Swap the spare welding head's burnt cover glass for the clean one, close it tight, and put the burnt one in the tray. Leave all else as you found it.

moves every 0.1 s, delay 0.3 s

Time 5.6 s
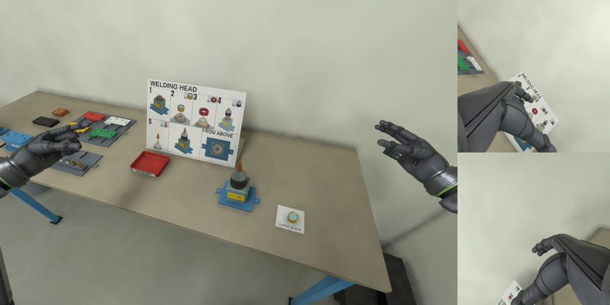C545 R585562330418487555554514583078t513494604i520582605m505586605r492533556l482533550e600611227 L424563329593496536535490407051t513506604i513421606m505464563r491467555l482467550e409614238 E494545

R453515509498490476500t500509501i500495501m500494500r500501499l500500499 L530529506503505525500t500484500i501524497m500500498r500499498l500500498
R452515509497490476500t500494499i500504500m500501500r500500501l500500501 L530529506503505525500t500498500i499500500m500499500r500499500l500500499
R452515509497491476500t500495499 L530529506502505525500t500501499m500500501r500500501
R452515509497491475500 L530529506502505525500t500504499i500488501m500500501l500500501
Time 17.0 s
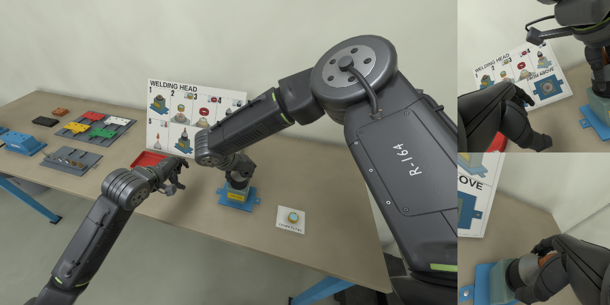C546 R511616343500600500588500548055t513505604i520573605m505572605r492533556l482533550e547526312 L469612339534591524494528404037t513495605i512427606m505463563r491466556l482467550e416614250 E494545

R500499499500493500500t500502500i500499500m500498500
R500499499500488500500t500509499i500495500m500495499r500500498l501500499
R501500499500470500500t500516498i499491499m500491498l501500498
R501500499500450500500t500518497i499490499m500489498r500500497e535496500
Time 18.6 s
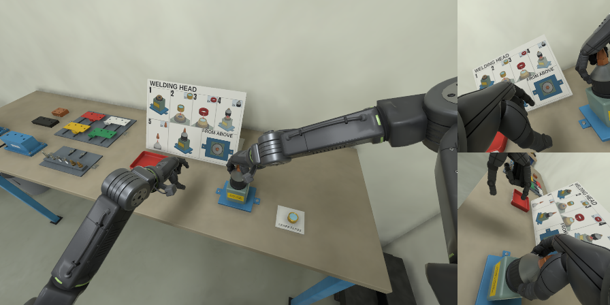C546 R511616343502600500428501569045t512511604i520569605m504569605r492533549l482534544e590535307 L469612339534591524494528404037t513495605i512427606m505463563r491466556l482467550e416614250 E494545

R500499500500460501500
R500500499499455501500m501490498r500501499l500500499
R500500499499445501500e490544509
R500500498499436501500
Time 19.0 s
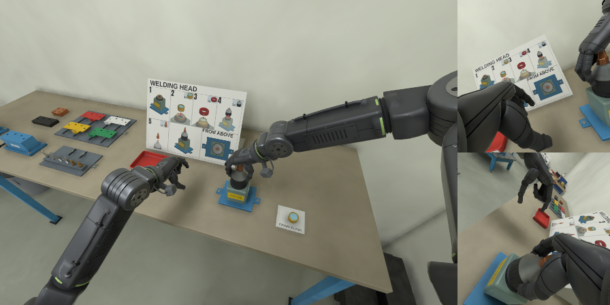C546 R512616343502600500406501535045t512511604i520569605m504569605r492534548l482535543e590534307 L469611339534591524494528404037t513495605i512427606m505463563r491466556l482467550e416614251 E494545

R499500498499429501500
R499499498499433501500e452520518
R499499498499453501500
hold
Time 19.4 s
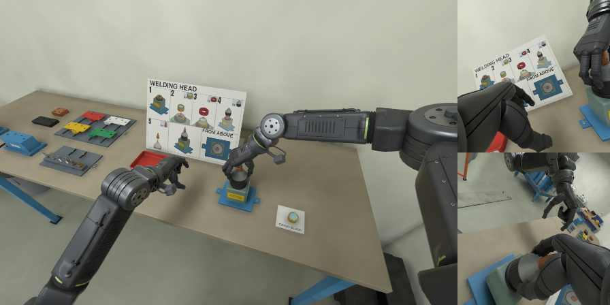C546 R511616343502600500402502479045t513511604i520569605m505569605r492535547l481535543e589548309 L469611339534591524494528404037t513495605i512427606m505463563r491466556l482467550e416614251 E494545

R500499498500491500500
hold
hold
R500500498500502499500t499517497i499492499m501492498r500501500
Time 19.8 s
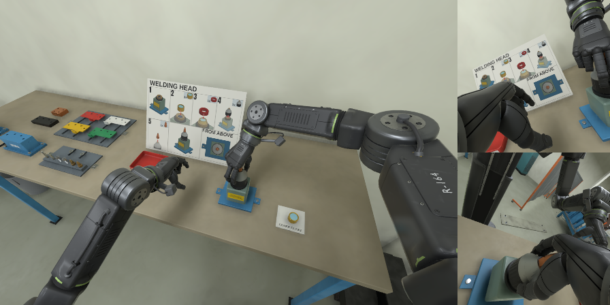C546 R511616343500600500431500428045t513511605i520569605m505568605r492535547l481535542e578554313 L469612339534591524495528404037t513495605i512427606m505463563r491466556l482467550e416614250 E494545

R500500498500504499500t500508500i500497500m500496500
R500500498500505500500t501500500i500501500m500501500r500499500
R500499498500506500500t500499500r500499500
R500500499500508500500t501499500i500502500m500502500
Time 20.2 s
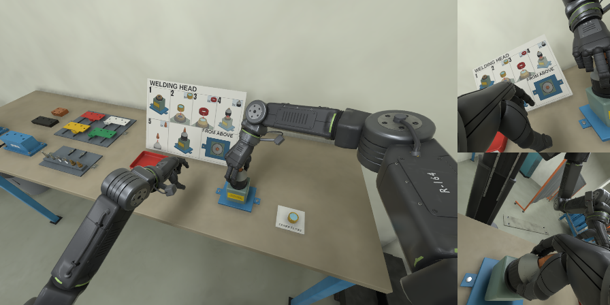C546 R511616343500600500432500427045t513511604i520568605m505568605r492535547l481535542e577554313 L469611339534591524494528404037t513495605i512427606m505463563r491466556l482467550e416614250 E494545

R500500499500513500500t501499500i500503500m500502500
R500500499500528500500t501497500i500504500m500504500e520493493
R501499499500545500500t500496500m500504500r500499502l500499503
R501499499500558500500r500499505
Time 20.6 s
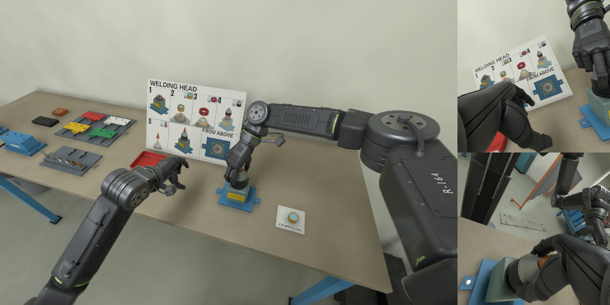C546 R511616343500600500427500431049t513508605i520570605m505570605r492535547l481535542e579553313 L469611339534591524494528404037t513495605i512427606m505463563r491466556l482467550e416614250 E494545

R501498499500563501500t500499500r500499504l501498505e531472485
R500498498501558501500l500499502
R499498498501551502500r499501503l500500501
R499498498501545502500l500500501
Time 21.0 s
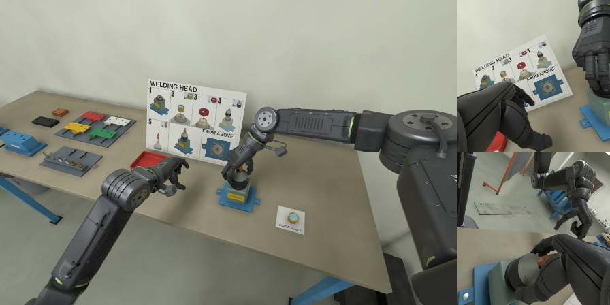C546 R511617343502600500406502466057t513504605i520573605m505574605r492534549l481534545e587551309 L469612339534591524494528404037t513495605i512427606m505463563r491466556l482467550e416614250 E494545

R500499498500540502500r500501503e478449500
R500499497499536501500r500500502e488473500
R500498497499533501500l500500501e505506499
R500499498500533500500l500500501
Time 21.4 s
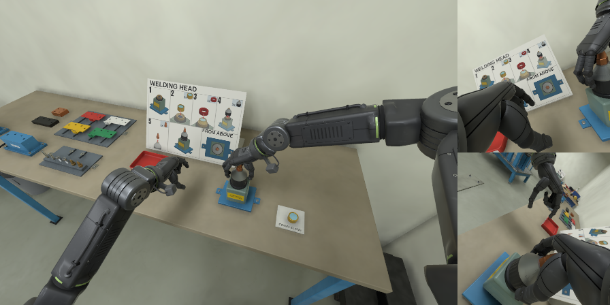C546 R511616344501600500404501527057t513504605i520574605m505574605r491534553l482533547e590537307 L469611339534591524494528404037t513495605i512427606m505463563r491466556l482467550e416614251 E494545

R501499500501542500500l500500501
R501499501501552500500l501500501e496528507
R499498501502561501500
R499498501502565501500l501500501e468512516
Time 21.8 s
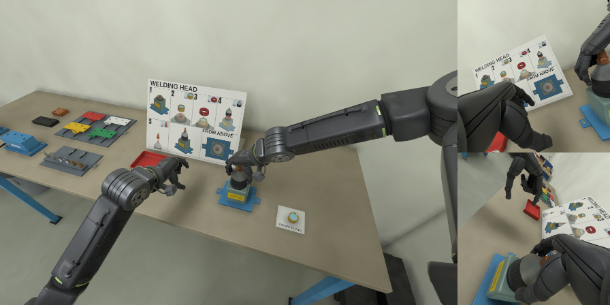C546 R511616343501600499421502561057t513504605i520574605m505574605r491534555l482533548e590533307 L469612339534591524494528404037t513495605i512427606m505463563r491466556l482467550e416614251 E494545

R499499500501566500500l500500501e450498519
R499499499501566499500t499500500e435477518
R499499499500566499500e423464513
R500498498501566498500e418460506
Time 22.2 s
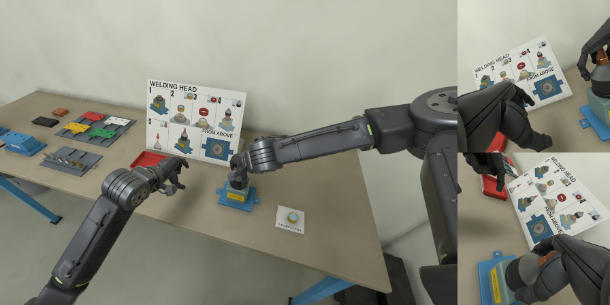C546 R511616343500600499472501596057t513504605i520574605m505574605r491534555l482533549e587541309 L469612339534591524494528404037t513495605i512427606m505463563r491466556l482467550e416614251 E494545

R501498499501566498500e420465499
R501497499500565498500e426473494
R500498499500550499500e445483493
R500498499500530499500
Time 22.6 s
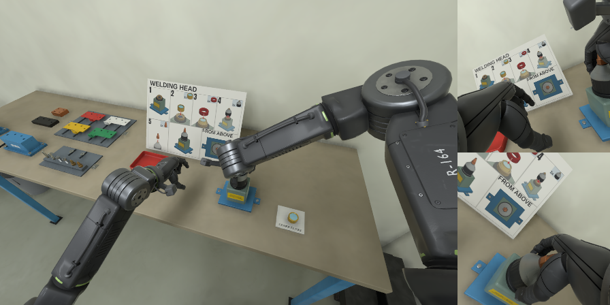C546 R511617343498600499543502590057t512504605i520574605m505574605r491534555l482533550e566532314 L469612339534591524494528404037t513495605i512427606m505463563r491466556l482467550e416614250 E494545

hold
hold
hold
R501499499
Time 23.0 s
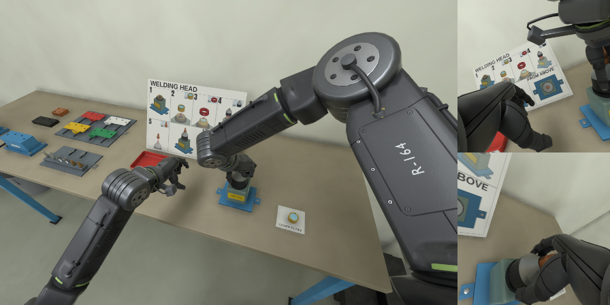C546 R512616343499600500586501550057t512504605i520574605m505574605r491534555l482533550e547525312 L469612339534591524495528404037t513495605i512427606m505463563r491466556l482467550e417614250 E494545

hold
Rt500502500i500498500m501498500
R501499499500499500500t500505500i500495500m501495500
R501499499500497500500i500495500
R501499499500496500500t500505500i500495500m500495500
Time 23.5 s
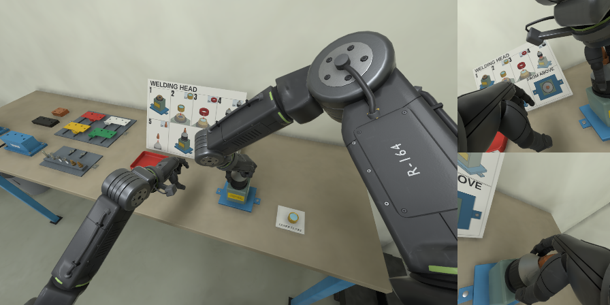C546 R511616343500600500588500547057t512504605i520574605m505574605r491534555l482533550e546525312 L469612339534591524494528404037t513495605i512427606m505463563r491466556l482467550e416614250 E494545

R501499499500496500500t500504500i500495500m500495500
R500499499500496500500t500502500i500499500m500499500
R500499499500495500500t500509499i499496499m500496499r500500499l500500499
R500500499500493500500t501517498i499493499m500493498r500500497l501500498
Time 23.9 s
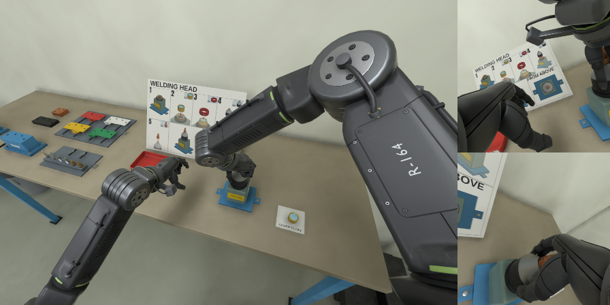C546 R511616343500600500587500550048t513508605i520569605m506569605r491534555l482533550e546525312 L469612339534591524494528404037t513495605i512427606m505463563r491466556l482467550e416614250 E494545

R500500499500490500500t500519497i499491499m500492498
R501499499500474501500t500519497i499489499m500490498l501500498
R501499499500454501500r500500498l500500498e533496500
R501499499500437501500r500500498e553501501
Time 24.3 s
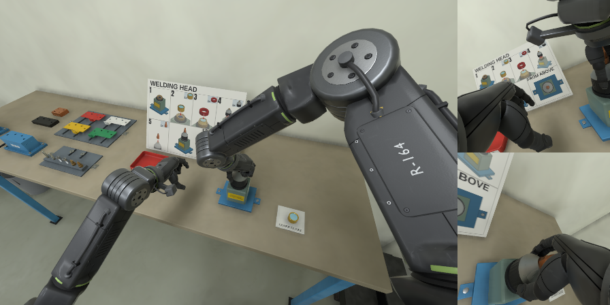C546 R511616343500600500583500555046t513510604i520568605m505569605r491534553l482533549e546524312 L469612339534591524494528404037t513495605i512427606m505463563r491466556l482467550e416614250 E494545

R501499498500429501500r500500498l500500498e571514501
R501499498500426501500e582529498
R500499498500426501500r500500498l501501498e588540492
R501499498501426501500e582541485
